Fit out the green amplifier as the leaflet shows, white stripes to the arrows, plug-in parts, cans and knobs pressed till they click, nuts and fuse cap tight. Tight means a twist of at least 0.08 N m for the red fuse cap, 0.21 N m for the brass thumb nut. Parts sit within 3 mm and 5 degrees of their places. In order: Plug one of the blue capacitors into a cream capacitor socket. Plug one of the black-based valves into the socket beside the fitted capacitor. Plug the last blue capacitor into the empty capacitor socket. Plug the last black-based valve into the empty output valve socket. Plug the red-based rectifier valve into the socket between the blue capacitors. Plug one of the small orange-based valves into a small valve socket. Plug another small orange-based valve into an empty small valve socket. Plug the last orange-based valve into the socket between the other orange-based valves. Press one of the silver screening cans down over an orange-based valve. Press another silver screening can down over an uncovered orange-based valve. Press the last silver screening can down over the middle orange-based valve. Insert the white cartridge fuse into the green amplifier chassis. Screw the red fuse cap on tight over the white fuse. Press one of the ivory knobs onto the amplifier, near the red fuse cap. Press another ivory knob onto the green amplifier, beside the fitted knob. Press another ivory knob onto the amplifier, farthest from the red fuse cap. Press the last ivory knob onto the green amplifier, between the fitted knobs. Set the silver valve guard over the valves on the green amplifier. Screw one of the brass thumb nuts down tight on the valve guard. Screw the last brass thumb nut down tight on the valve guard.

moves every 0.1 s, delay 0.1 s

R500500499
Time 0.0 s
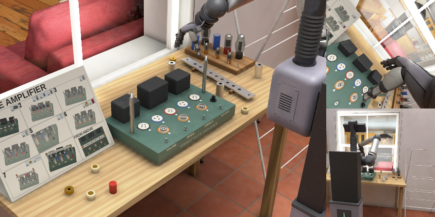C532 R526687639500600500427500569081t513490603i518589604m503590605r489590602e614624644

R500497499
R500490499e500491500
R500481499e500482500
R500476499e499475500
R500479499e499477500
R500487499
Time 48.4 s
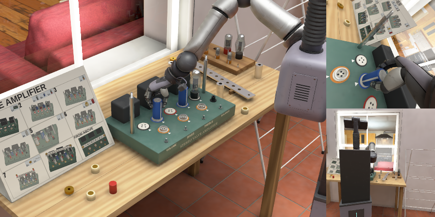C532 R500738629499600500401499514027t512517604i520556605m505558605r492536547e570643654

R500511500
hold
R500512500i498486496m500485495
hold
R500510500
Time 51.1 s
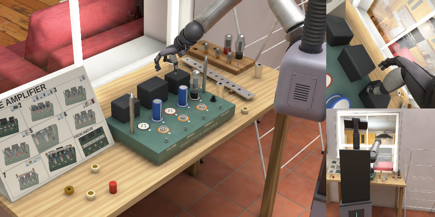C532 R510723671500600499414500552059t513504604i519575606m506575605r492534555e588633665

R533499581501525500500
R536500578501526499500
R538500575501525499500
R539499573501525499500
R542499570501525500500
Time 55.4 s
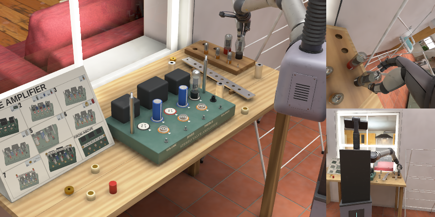C532 R594735773500600500540500592044t513511604i520569606m506567605r492534555e618660690

R500503498t500504500i500495500m500495500
Rt500504500i500494500m500495500
Rt500504500i500494500m500495500
Rt500499500i500494500m500500499
Rt500501500i500499500m500499500
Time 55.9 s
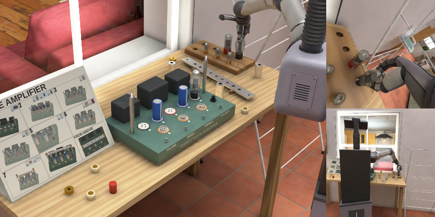C532 R594737773500600500540500592033t513515605i520560606m506561606r492534555e618661690

Rt500507499i499498499m500497499
Rt501514498i499496499m500494499r500500498
Rt501512498
Ri500494499m500494498r500500497
Rm499493498
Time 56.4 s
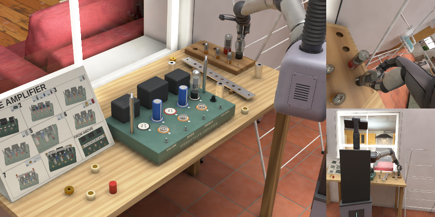C532 R594737773500600500540500592032t513516604i520560606m506561605r492534553e618661690

Rr500500498
R500497499t500511498r500500498
R500494499r500500498
R500484499r500500498e502491497
R500470499t501512498r500501498e504485497
R494455492500497500500i499494499r500501498e509473493
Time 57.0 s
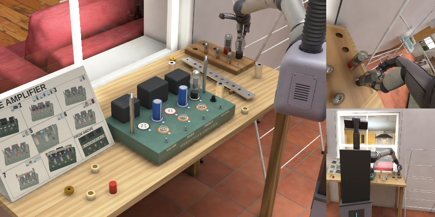C532 R594735773500600500540500592031t513516605i520559606m505560605r492534550e618660690

R482445481500491500500t501513498m500493498
R468440466500484500500t501515497i499493498m500492498r500501499
R456438453500478500500r500501499
R448440443500473500500
R444446437500471500500r500501499
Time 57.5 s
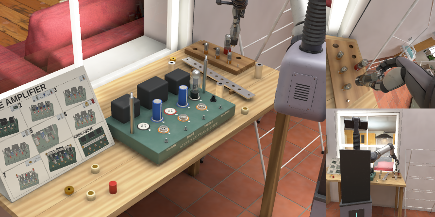C532 R581711761500600500519500598031t513516605i520559605m505560605r492536547e625642683

R443458434500469500500
R443473433500469500500e504475482
R443485432500469500500
R443493431499469500500
R444498430499468500500
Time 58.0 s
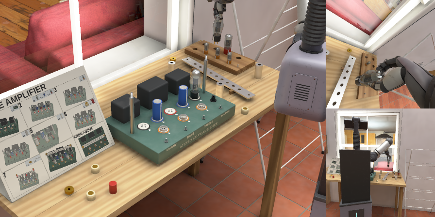C532 R558699734500600501476499597031t513516605i520559605m505560606r492536547e627631676

R446499429499468500500
R447500427500468500500
R448500426500468500500
R449500425499469500500
R450500425499469500500
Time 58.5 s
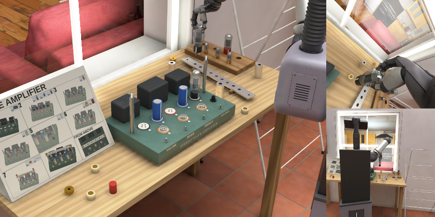C532 R537699706500600501437500577031t513516605i520559605m505560606r492536547e621628673

R451500424499469500500e472497494
R452500423499468501500e468498492
R453500421499468501500
R454500420499468501500
R455499420499468500500
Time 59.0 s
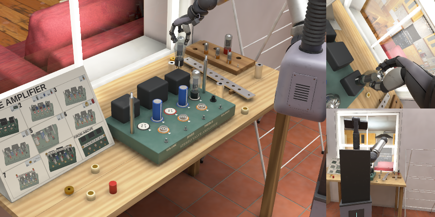C532 R519699678500600501412500547031t513516605i520559605m505560606r492536547e611627671

R456500419499468500500
R457500418499469500500
R459500417499469501500e455512485
R460503416499469501500e453516483
R462508416499469501500e451521480
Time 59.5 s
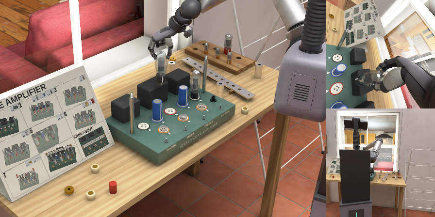C532 R500699643500600501400500500031t513516605i520559605m505560606r492536547e591631665

R466519422499472500500e451527480
R472533434499476500500e454531481
R480543451499483500500e462530484
R487548469499489501500e471526487
R494542484
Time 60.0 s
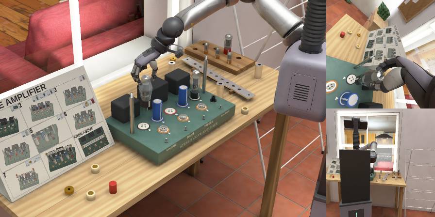C532 R489712619501600501405501469031t513516605i520559605m505560606r492536547e573642658

R498530493
R500517497
hold
hold
hold
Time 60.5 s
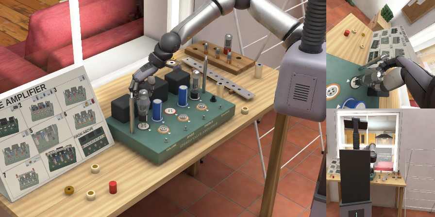C532 R488720617500600500405500468031t513516605i520559605m505560606r492536547e570645656

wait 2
Rt500515497m500492497
R501500499
R501502501500499500500
R501505502
R501507502
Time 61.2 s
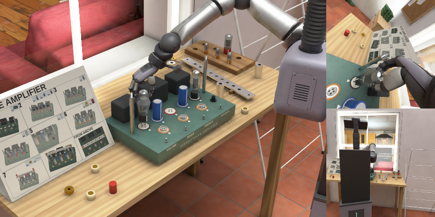C532 R488721617500600500405500468031t512516605i520559605m505559605r492536547e570645656

R501508501500499500500
R501507500
R501506499
R501504499
R501504499
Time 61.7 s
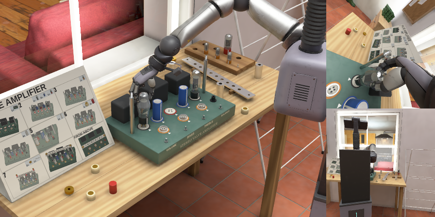C532 R488724618500600500406500466031t512516605i520559605m505559605r492536547e570647657

R501504499
hold
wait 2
R500502499t501518495i498492498m500490496
R500505497t502528491i498487497m500486494r500500501
R500508495t502530490i498486497m500485494
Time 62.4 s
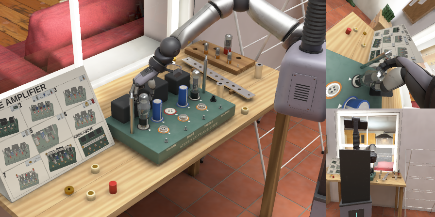C532 R489725618500600500406500466031t513516605i520559605m505559605r492536547e569648657

R500510495
R501511497i498486496
R500511499m500484493r500500499
R501511500
R501512499
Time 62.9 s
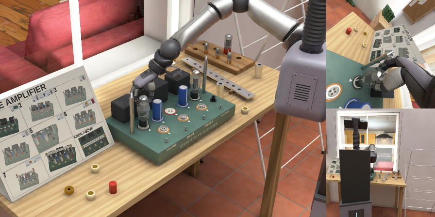C532 R488726617499600500406499467030t513517604i519559605m505560605r492536547e568648656

R501513499
R500514500
R500514500t503530490m499485495
R500515500
hold
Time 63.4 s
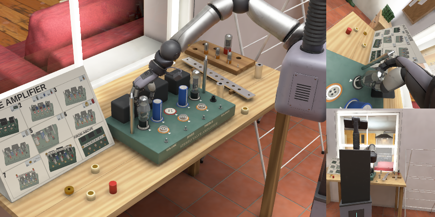C532 R488727616499600500406499467030t513516604i519558605m506560605r492536547e568649655

R501512500
R501513500
R501514500
R500515499
hold
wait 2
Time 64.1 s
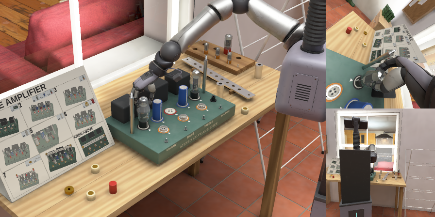C532 R488728617498600500406499467030t512516604i519558605m505560605r492536547e568649655

R501508499t501516497i500493498m500492498
R501502499t500501500i500500501m500499500
R500498500t500498500i500501500m500501500
R501493501500500499500t500497500i499502500m500503500
R503481506500502500500t500497500i499503500m500504500
R506469515500504500500t500494500i500509500m500508500r500499502
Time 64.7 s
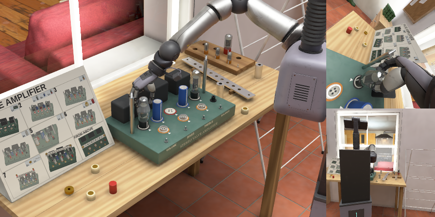C532 R488727617500600500406500467036t512513604i519561605m505562605r492536547e569648657

R511465531500507500500t500490500i501513500m500512500r500499504
R517469548500511500500r500499504e532480525
R522479564500515500500t501495500r500499505e537482528
R526488572500517500500t501499500r500499504e540485529
R530495576500518500500r500499504e541490529
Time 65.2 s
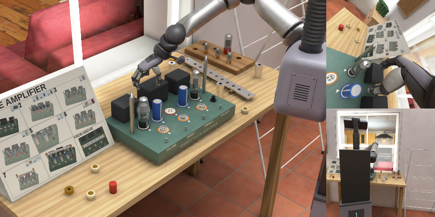C532 R494716634500600500402500480058t512504604i520574606m505574605r492535552e582641666

R532498577500519500500e542494528
R533500577500519499500e542497526
R535501576500519499500e542500524
R536503575500519499500e541502522
R537505574500519500500e540505520
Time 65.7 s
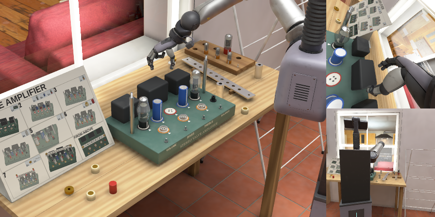C532 R507715666500600499400500506058t513504604i520574606m505575605r492534555e599640677

R539507572501519500500
R540509571501519500500
R542510570501519499500
R543511570500519499500
R545512569500519499500
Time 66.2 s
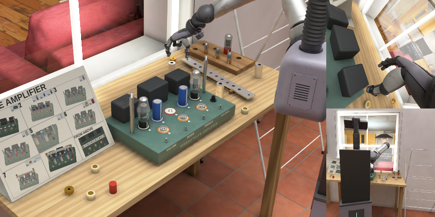C532 R522718693500600500405500530058t513504604i520574606m505575605r492534555e612643683

R546512568500519500500
R548512567501519500500e531516508
R549511566501519500500
R550511565501519499500
R551511564500519499500
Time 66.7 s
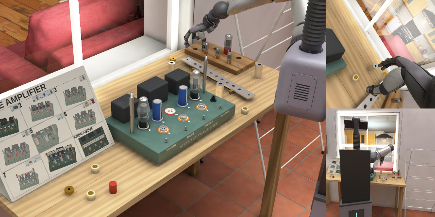C532 R543723724499600500417500556058t513504604i520574606m505575605r492534555e628651688

R553512563500519499500
R553511560500518500500
R548511552501516500500
R540509543501514500500
R528507529501510499500
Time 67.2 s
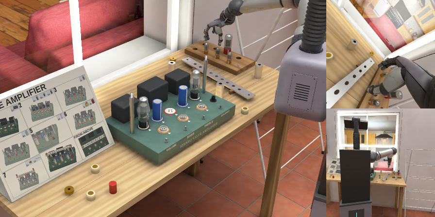C532 R562728747499600499433500574058t513504604i520574606m505575605r492534555e636659689

R517504517
R508502507
R503500502
R501499500500501500500
hold
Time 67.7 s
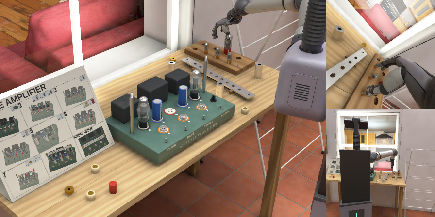C532 R569730755500600500439500580058t513504604i520574606m505575605r492534555e637662689

hold
hold
B500496500
B501484500
B501468499
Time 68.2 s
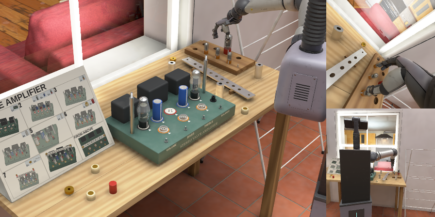C532 R570730755500600500440500580058t513504604i520574606m505575605r492534555e637662690

B501454498
B501447498
B502447498
B502454498
B501466499
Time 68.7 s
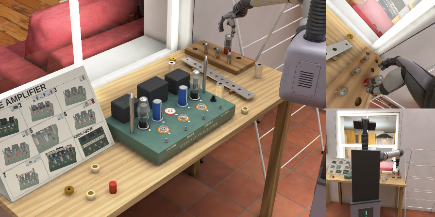C532 R579731777500600499440501580058t513504604i520574606m505575605r492534555e646662710

B500483500
R499497495501500500500
hold
hold
hold
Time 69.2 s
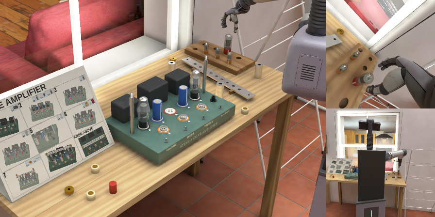C532 R582729784500600500440500580058t513504604i520574606m505575605r492534555e649661719

hold
hold
R500498498
hold
hold
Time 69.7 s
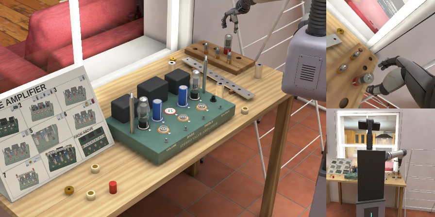C532 R582730784500600500440500580058t513504604i520574606m505575605r492534555e650662719

hold
hold
hold
hold
R499508499t500506500i500496500m500495500
R498517500
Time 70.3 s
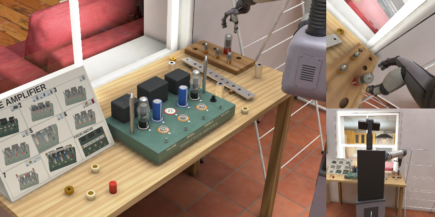C532 R583730785500600500440500580058t513504604i520574606m505574605r492534555e650662719

R498529500t500506500i500496500m500495500
R498534500t500505500i500496500m500495500
R499530499t500505500i500496500m500495500
R499522499i500496500m500495500
Rt500504500i500495500m500495500
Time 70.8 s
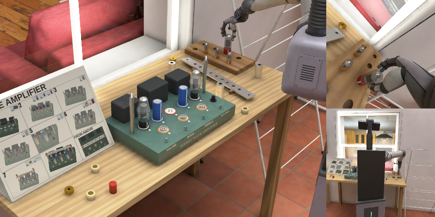C532 R582741785500600500440500580042t513513604i520568606m505566605r492534555e645664720

R500505499t499504500i500495500m500495500
Ri500494500m500495500
Rt500504500i500494500m500495500
Rt500499500i500494500m500500501
Ri500494500m500501500
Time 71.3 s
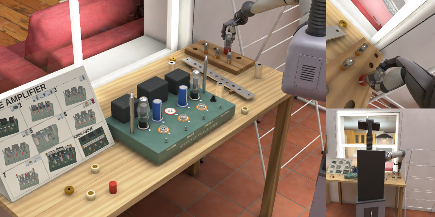C532 R582744785500600500440500580031t513516604i520559606m505560606r492534555e644665720

Rt500504499i500498499m500498499
Rt501511499i500497499m500495499r500500498
Rm500495499
Rt501508499m500497499r500500497
Rt501508499i499496499m500496499
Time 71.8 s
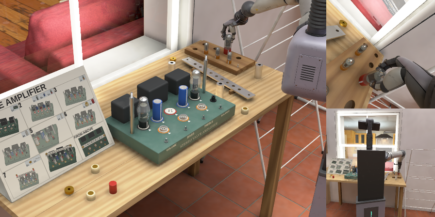C532 R582744785500600500440500580029t513517605i520558606m505559605r492534552e644665720

Rt501510498i499495498m500495498r500500498
R500497499i499495499r500500498
R500494499r500500498
R500485499t501511498r500500498
R500472498i499494499r500500498
R496459492500499500500r500501498
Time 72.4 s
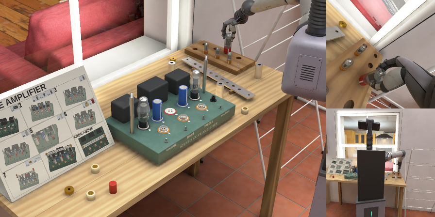C532 R582740785500600500441500580029t513517604i520558606m506559605r492534549e646664720

R489448480500498500500m500494498e516480493
R480443463500496500500r500501499
R472440448501495500500t501513497r500501499e504452485
R466442436501495500500t501514497i499493498m499493498e492437478
R463446429500495499500e484435474
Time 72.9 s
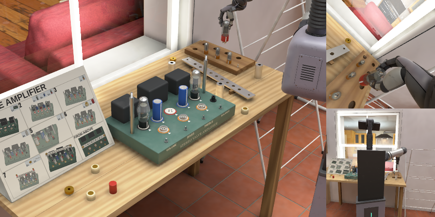C532 R575721774499600500437499578029t513518604i520558606m506559605r492536547e650656717

R461457425499494499500e480444473
R459471424499493499500
R459484424499493500500
R458493424499493500500
R458497424500493500500e468480485
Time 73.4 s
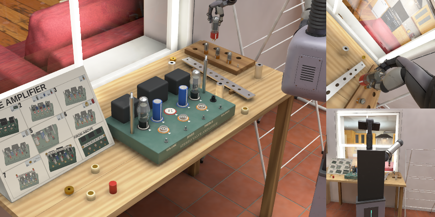C532 R557706741500600500430500572028t513518604i520558605m505559605r492536547e640631705

R458499423500493500500
R458500423500493500500
R459500424499493500500
R459500424499493500500
R459500424499494501500
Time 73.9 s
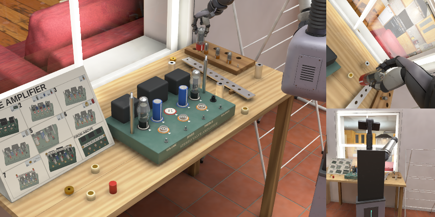C532 R541706714501600501424500565028t513518604i520558605m505559605r492536547e627625699

R459500424500494501500
R459499425500494501500
R462499430499494500500t500514497
R468500439499494500500
R476500453499495500500
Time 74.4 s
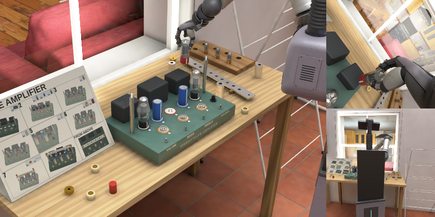C532 R523706682500600500419500558028t513518604i520558605m505559605r492536547e605622685

R484500469
R492499483
R497499492
hold
hold
